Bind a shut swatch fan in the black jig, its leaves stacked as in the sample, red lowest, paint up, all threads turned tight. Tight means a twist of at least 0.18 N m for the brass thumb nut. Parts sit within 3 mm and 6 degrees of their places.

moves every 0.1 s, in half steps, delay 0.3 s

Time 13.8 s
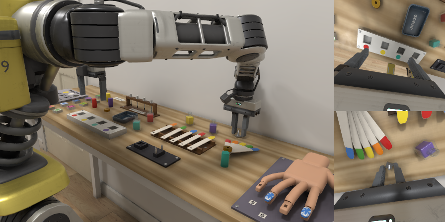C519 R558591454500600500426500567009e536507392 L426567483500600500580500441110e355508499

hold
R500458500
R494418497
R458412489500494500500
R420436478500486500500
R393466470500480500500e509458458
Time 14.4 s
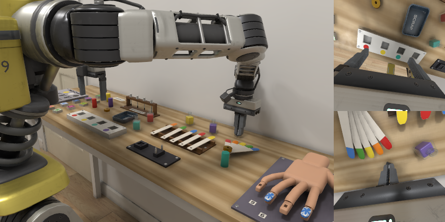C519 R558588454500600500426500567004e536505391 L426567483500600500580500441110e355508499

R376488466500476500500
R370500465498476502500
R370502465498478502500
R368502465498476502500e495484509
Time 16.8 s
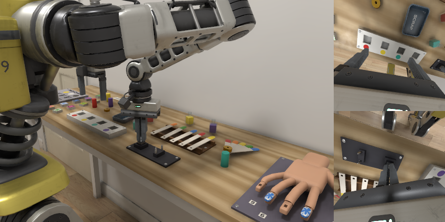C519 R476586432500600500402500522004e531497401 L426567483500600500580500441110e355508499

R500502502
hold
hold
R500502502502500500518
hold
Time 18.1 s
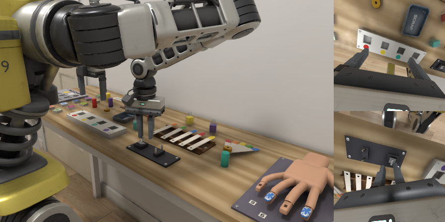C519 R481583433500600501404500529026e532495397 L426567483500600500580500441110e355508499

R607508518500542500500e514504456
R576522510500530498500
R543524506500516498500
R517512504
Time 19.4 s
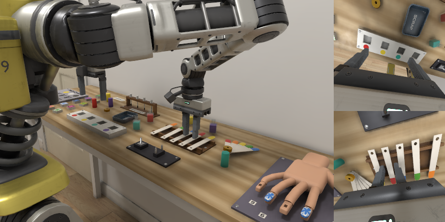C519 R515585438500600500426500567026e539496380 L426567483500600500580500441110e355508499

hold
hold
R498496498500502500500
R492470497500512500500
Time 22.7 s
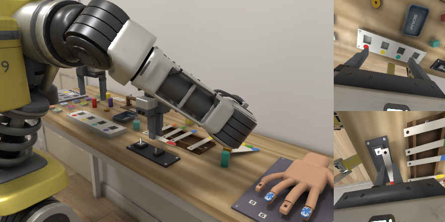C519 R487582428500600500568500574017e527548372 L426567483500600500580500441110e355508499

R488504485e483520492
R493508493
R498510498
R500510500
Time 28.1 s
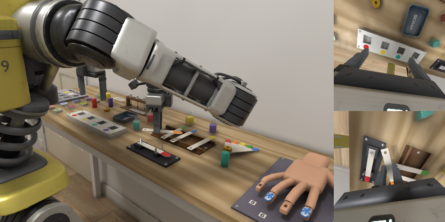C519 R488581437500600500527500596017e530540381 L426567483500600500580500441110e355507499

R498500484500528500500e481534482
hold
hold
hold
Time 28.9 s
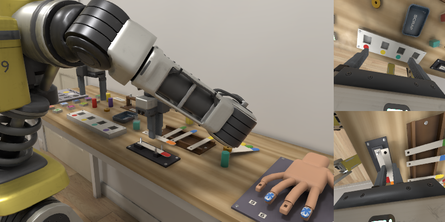C519 R487581428500600500568500573017e527547372 L426567483500600500580500441110e355508499

R495508493e491510493
R498508498
R500510500
R500510500
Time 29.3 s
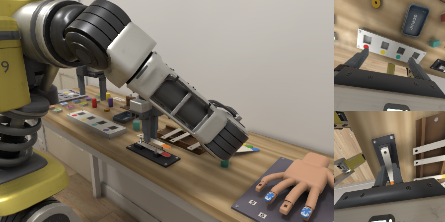C519 R483583424500600500568500574017e523553370 L426567483500600500580500441110e355508499

R500512500
R500514500
R500514500
R500514500
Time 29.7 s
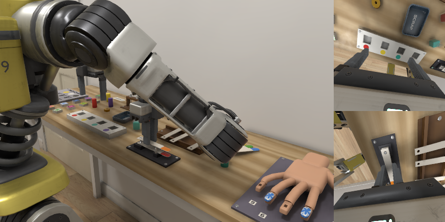C519 R483585424500600500568500574017e523554369 L426567483500600500580500441110e355508499

hold
hold
hold
R500500500500500500513
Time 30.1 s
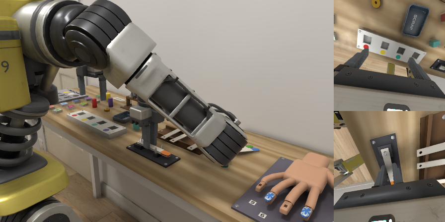C519 R483588424500600500568500574017e522555367 L426567483500600500580500441110e355508499

hold
hold
hold
R506486501500492500500
R519462506500478500500e522474511
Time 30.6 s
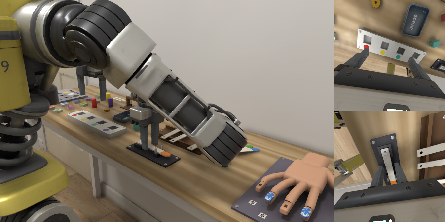C519 R483588424500600500568500574030e522555367 L426567483500600500580500441110e355508499

R538460509500456500500e541446507
R558480512500434500500e545438490
R570496513500420500500
R575500514500414500500
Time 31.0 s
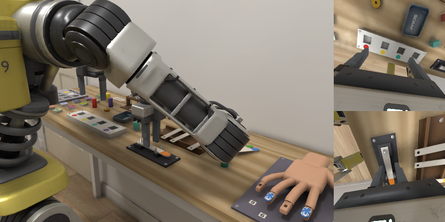C519 R485584424500600500562500579030e524552368 L426567483500600500580500441110e355508499

R575500516500414500500
R573500516500414500500
R573500515500414500500
R573500515500414500500
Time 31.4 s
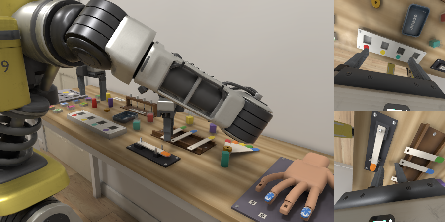C519 R499581427500600500510500599030e532540365 L426567483500600500580500441110e355508499

R560508512500428500500
R543522508500450498500
R525522505500470498500
R508512503
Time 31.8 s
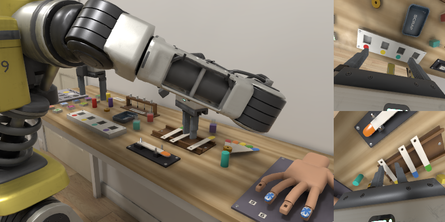C519 R515581430499600500449500586030e536534362 L426567483500600500580500441110e355508499

hold
hold
hold
hold
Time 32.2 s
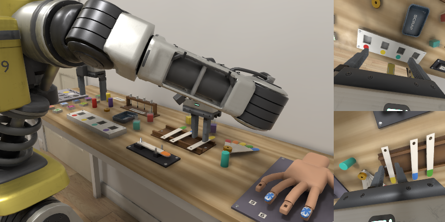C519 R521585432500600500429500570030e536533361 L426567483500600500580500441110e355507499

R500516498
R499528496
R499522496
R500506498500500500484
hold
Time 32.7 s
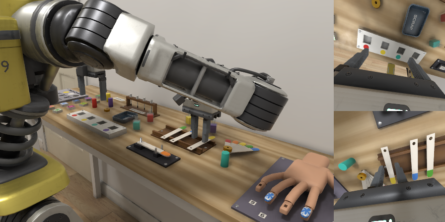C519 R521585432500600500429500570030e536534361 L426567483500600500580500441110e355507499

R500500500
hold
R498496500500502500500
R492470499500512500500
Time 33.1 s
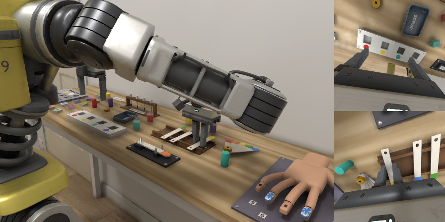C519 R521589431500600500429500570017e535535360 L426567483500600500580500441110e355507499

R480448499500526500500
R459462497500552500500e501496510
R443488496500572500500
R437500494500582500500
R434500493500584500500
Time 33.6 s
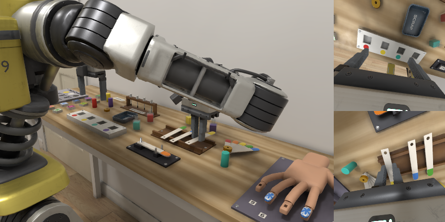C519 R519583431500600500436500577017e536534361 L426567483500600500580500441110e355507499

R435500495500584502500
R435500495500584502500
R435500495500584500500
R439500494500580500500
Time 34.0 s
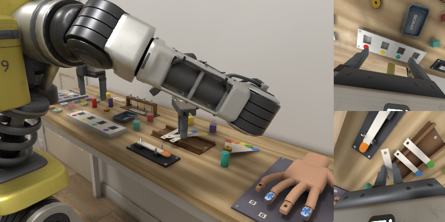C519 R506581430500600500489500599017e534538364 L426567483500600500580500441110e355507499

R449502495500566500500e479528523
R463502497500550500500
R480500499500528500500
hold
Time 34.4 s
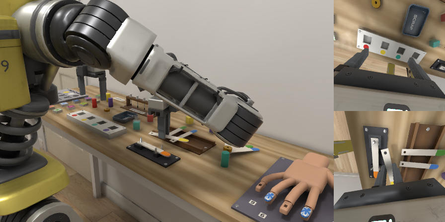C519 R492581429500600500549500587017e528546370 L426567483500600500580500441110e355507499

hold
hold
R490500489
R483502478e487520490
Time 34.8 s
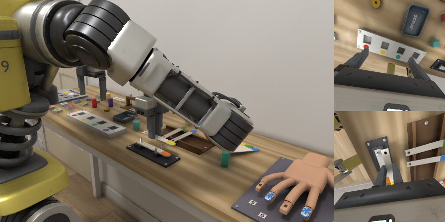C519 R487582428500600500568500573017e526549372 L426567483500600500580500441110e355507499

R483504478e482526486
R488506485e485520490
R493506493
R498508498
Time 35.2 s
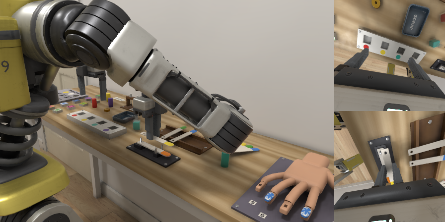C519 R485582426500600500568500573017e525551371 L426567483500600500580500441110e355508499

R500510500
R500512500
R500512500
R500510500
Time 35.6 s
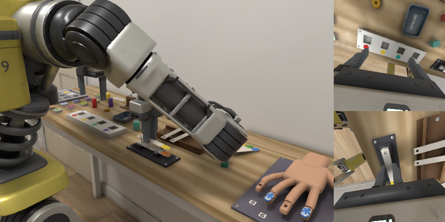C519 R483583424500600500568500574017e523554369 L426567483500600500580500441110e355508499

R500510500
R500510500
R500508500
hold
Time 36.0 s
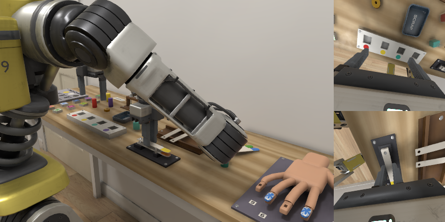C519 R483586424500600500568500574017e522554368 L426567483500600500580500441110e355508499

hold
hold
R500500500500500500513
hold
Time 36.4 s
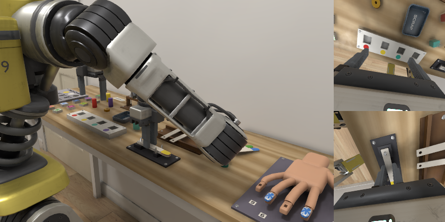C519 R483587424500600500568500574017e522555368 L426567483500600500580500441110e355508499

hold
hold
R505486505500490500500
R510466515500474500500
R518464528500452500500e531454536
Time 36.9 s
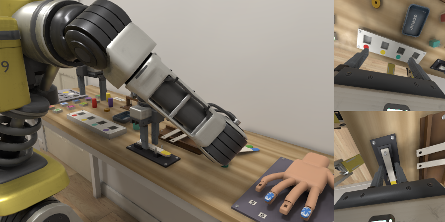C519 R483587424500600500568500574030e522555368 L426567483500600500580500441110e355508499

R526480543500430500500e543432539
R531496550498416500500e539432535
R531500550500412500500e529440532
R531500550500410500500e518454528
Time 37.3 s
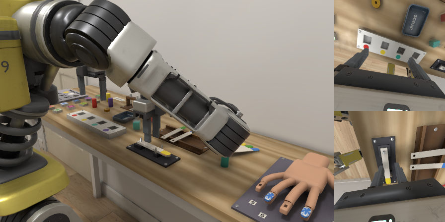C519 R485582427500600500552500586030e526550372 L426567483500600500580500441110e355508499

R533500550500410500500e508468527
R531500552500410502500
R531500552500412502500
R528508543502424500500
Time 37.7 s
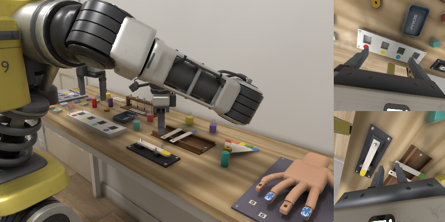C519 R492581438500600500489500599030e532537379 L426567483500600500580500441110e355507499

R518520530502444500500
R510522517500468500500
R505512505
hold
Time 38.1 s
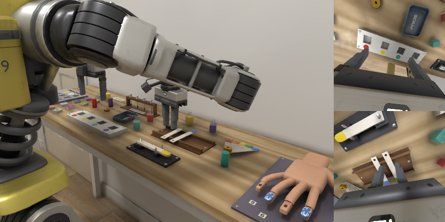C519 R498582448500600500437500578030e532533385 L426567483500600500580500441110e355507499

R500500500
hold
R500508500
R500522500
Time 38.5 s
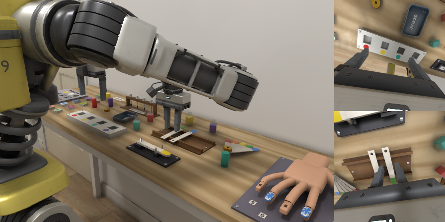C519 R500585451500600500423500564030e532533386 L426567483500600500580500441110e355507499

R500526500
hold
R498504500500500500484
R500500500
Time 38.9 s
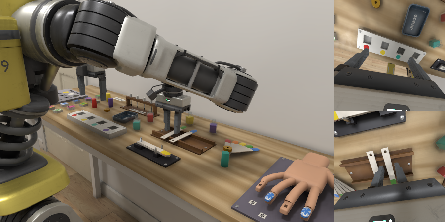C519 R500588451500600500423500564030e531534386 L426567483500600500580500441110e355507499

hold
hold
R497484496500508500500
R493456491500520500500
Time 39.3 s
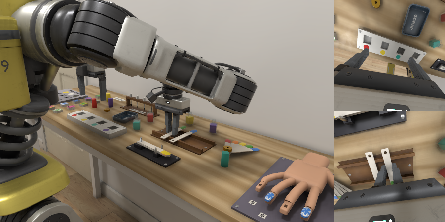C519 R500589451500600500423500564017e531535386 L426567483500600500580500441110e355507499

R487452480500542500500
R481476466500568500500e506500483
R476496459500582500500
R476500457500588500500
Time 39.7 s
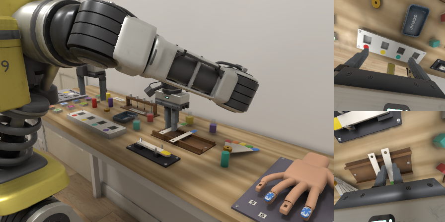C519 R499583450500600500431500572017e532534386 L426567483500600500580500441110e355507499

R476500457500588500500
R476500457498588500500
R474500459498588500500
R476502459500588500500
